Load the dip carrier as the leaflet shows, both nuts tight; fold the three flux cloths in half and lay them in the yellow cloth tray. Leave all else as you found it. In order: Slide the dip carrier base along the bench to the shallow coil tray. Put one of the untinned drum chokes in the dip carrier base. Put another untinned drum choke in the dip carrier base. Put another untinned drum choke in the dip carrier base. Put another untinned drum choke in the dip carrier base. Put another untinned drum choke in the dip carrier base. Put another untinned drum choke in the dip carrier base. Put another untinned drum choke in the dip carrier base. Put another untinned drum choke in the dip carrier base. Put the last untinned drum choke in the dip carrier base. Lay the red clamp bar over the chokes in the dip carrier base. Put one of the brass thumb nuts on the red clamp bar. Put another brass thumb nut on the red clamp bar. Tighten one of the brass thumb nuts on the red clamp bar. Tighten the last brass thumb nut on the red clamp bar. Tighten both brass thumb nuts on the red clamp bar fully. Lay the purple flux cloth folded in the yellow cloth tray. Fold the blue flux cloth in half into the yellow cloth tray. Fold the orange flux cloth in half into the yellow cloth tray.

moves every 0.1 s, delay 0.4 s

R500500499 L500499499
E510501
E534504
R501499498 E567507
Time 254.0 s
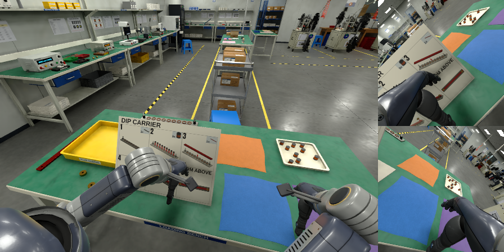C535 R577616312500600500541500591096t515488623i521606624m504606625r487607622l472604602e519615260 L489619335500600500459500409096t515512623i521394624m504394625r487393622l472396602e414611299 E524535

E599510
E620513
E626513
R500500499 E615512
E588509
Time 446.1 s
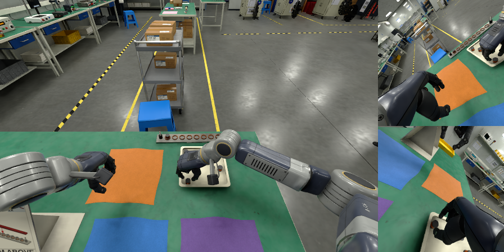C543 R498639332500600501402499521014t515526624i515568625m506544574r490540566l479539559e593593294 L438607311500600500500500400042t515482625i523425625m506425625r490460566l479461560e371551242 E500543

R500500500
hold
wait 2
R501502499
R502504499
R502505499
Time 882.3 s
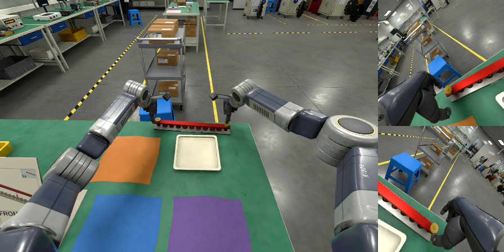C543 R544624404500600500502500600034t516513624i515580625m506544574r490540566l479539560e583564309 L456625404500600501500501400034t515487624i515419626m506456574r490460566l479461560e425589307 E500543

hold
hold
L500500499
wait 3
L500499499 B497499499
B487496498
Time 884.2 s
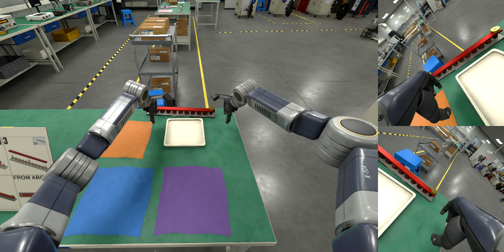C543 R544624404499600501500499600034t516513624i515580625m506544574r490540566l479539560e583564309 L456624404500600500500500400034t515487624i515419626m506456574r490460566l479461560e424589307 E500543

hold
hold
hold
hold
hold
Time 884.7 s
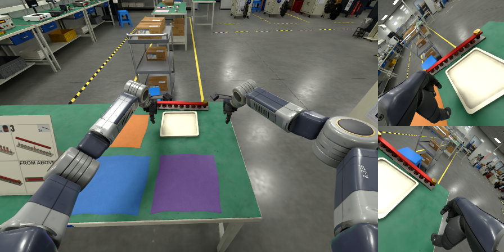C543 R544624405499600501500499600034t516513624i515580625m506544574r490540566l479539560e582565310 L456625405500600501500501400034t515487624i515419626m506456574r490460566l479461560e425589308 E500543

hold
hold
hold
hold
Lt500501500i501499500m500500501
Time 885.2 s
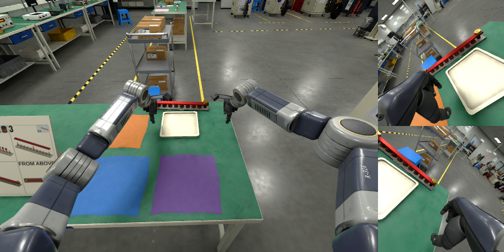C543 R544624404499600501500499600034t516513624i515580625m506544574r490540566l479539560e584564309 L456624404500600501500501400034t515487624i515419626m506456574r490460566l479461560e424589307 E500543

Lt500507501i502492501m499499513
Lt500516501i505483500m499489534
Lt500521499i506481499m499459546
Lt500518498i506484498m501445536
Li504491498m501451516
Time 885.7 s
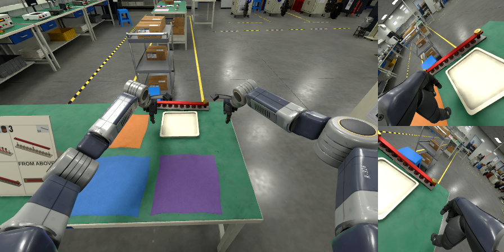C543 R544624404499600501500499600034t516513624i515580625m506544574r490540566l479539560e583564309 L456624404500600500500500400034t515487624i515419626m506456574r490460566l479461560e424589307 E500543

Lm501473502
Lm501489500
Lm500496500
Rt499499501i501502501m500500502
Rt499493502i502509502m499501514
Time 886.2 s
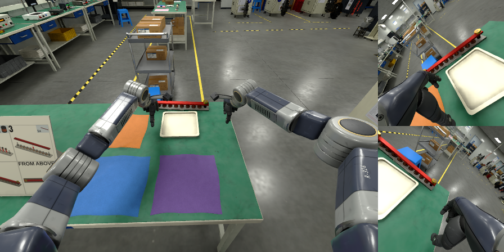C543 R544624404499600501500499600034t516513624i515580625m506544574r490540566l479539560e583564309 L456625404500600500500500400096t515511623i523395624m506405626r490460566l479461560e424589307 E500543

Rt500485501i505517501m498517537
Rt500479499i506518499m499540546
Rt500482498i506516498m501554534
Ri505509498m502542514
Rm501525502
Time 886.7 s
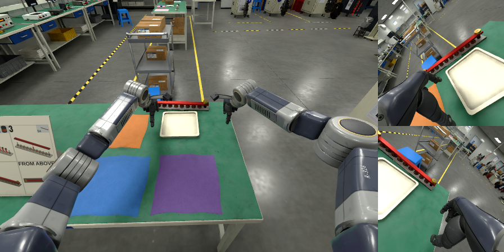C543 R544624404499600501500499600041t515508625i516587627m506543583r490540566l479539560e583564309 L456625404500600500500500400096t515512623i523399626m506394626r490460566l479461560e424589307 E500543

Rm500512500
hold
hold
R500499498t500503501i500499500 L500499498t500499500i501498499
R498500494t500513501i500491500m500491499 L501500494t500491502i501506500m500509500
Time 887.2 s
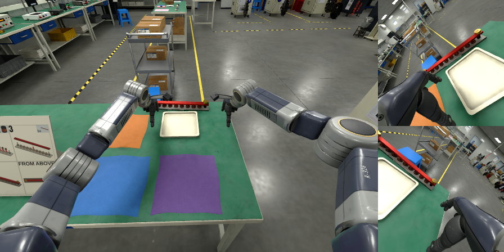C543 R544624404499600501500499600096t515488623i524604625m506602626r490540566l479539560e583564309 L456625404500600500500500400096t515512623i523399626m506394626r490460566l479461560e424589307 E500543

R497501488t500515501i500489500m500489499 L502501488t500485502i501509500m500512500
R495501482500499500500t500512500m500489500 L503502482500501500500t500485501m500511500
R493502477t500510500i500490500m500487501 L504502477t500489500i500508499m500511500
R491503472500499501500i500488500m500487500 L507503472500501499500t500491499i500509499m500512499
R489504467500498501500t500507500m500488500e515498491 L508504468500502499500t500496500i500510500m500512500
R489504465t500505500i500496500m500495500e514497491 L508505465t500496500i500505500m500505500
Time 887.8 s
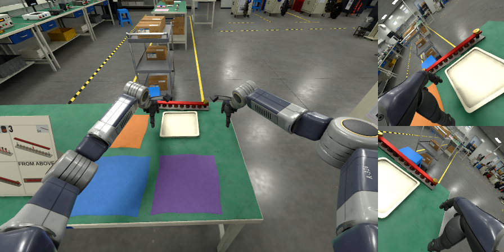C543 R543625402499600501500499600082t515499625i524595626m506598625r490540566l479539560e585564308 L457625402500600500500500400086t515504625i524405626m506402626r490460566l479461560e423591305 E500543

R489504465499498500500i500498500m500497500e512499492 L507504465499502500500t500496500i500504500m500504500
R488505465499498501500i500498500e512501491 L508504465
R489504466500498501500t501507499i500495499m500495499r500500498l500501498e510502492 L508505466499501499500t499500500i500501500m500501500
R489505466499498500500t500501500i500499500m500499500r500500499l500501500e507502494 L508504466500502499500t500495500i500503500m500503500r500500499l500500499
R488505465499498500500i500501500m500501500e507503494 L508505466t500499500i499500500m501500500r501500500l500499500
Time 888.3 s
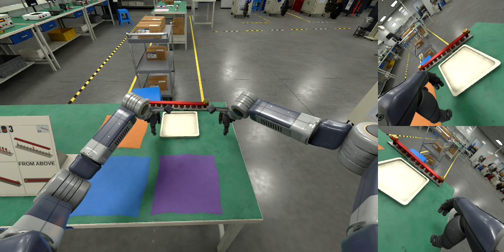C543 R538627387499600501498499600055t515511624i524581625m506581625r490540566l479539560e594564303 L460627387501600501497501400058t515491625i524418626m506418625r490460566l479461560e418601297 E500543

R488504465r500500501l500500501e507503494 L508505465499502500500t500496500i500502500m500502500r500500499
R489505466500498501500t500499500e506505494 L508505465t500501500i500499500m500499500r500500501l500500501
R489505466i500501500e505504495 L508504466500501499500
R489504466499498500500 L508504466500502499500
R489504466499498500500 L507504466e500512481
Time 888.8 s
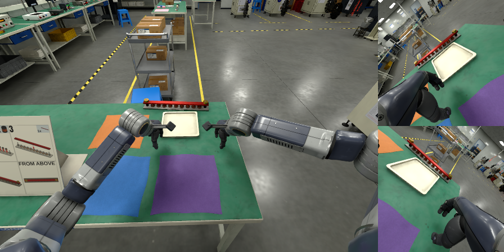C543 R532630368498600500494500600049t515514624i524579625m506579625r490540565l479540559e600564298 L465630368502600501494501400050t515486625i524421625m506421625r490460566l479461559e415611286 E500543

R489506466 L507506466499502500500e501512480
R491511468500499500500 L506511469e505514475
R494516472500499500500 L504516473e507515471
R498518478 L502519479
R500518483 L501518484
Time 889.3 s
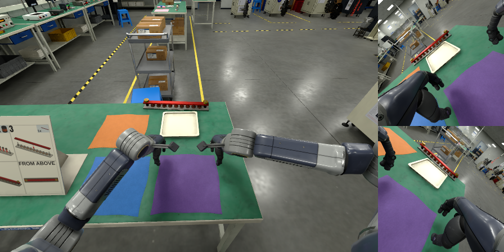C543 R526632350497600500491500600052t515513624i524580625m506580625r490540566l479540559e603566295 L469632349503600501491501400051t515487625i524420625m506420625r490460567l478461560e415619275 E500543

R500515488 L500514488
R499510492 L500510492
R500504496 L500505496
R500501498
L499500499
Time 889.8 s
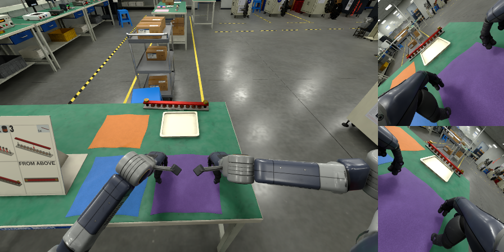C543 R523641336497600500490500599052t515513624i524580625m506580625r490540566l479539559e603574293 L471641336503600500490500400052t515487625i524420625m506420625r490460567l478461560e419627260 E500543

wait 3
R500500500
hold
L499500499
hold
hold
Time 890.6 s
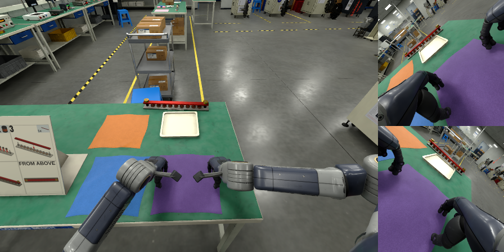C543 R523644334497600500490500599052t515513624i524580625m506580625r490540566l479539559e603576293 L471644334503600500490500400052t515487625i524420625m506420625r490460567l478461560e421629255 E500543

hold
R500501500 L500501499
R500504500 L500505499500500499500
R499505499500499500500 L501508499
R499503498 L501508499
R500502499 L500506499
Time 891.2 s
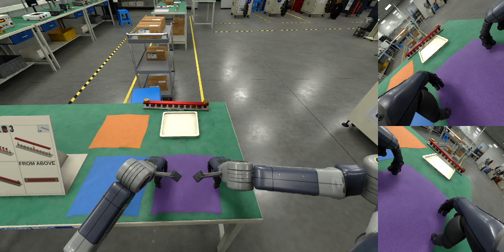C543 R523644334497600500490500599052t515513624i524580625m506580625r490540566l479539559e603576293 L471644334503600500490500400052t515487625i524420625m506420625r490460567l478461560e421629255 E500543

L500506499
hold
R500501500 L500504499
Lm501499501
R500501499 L500503499
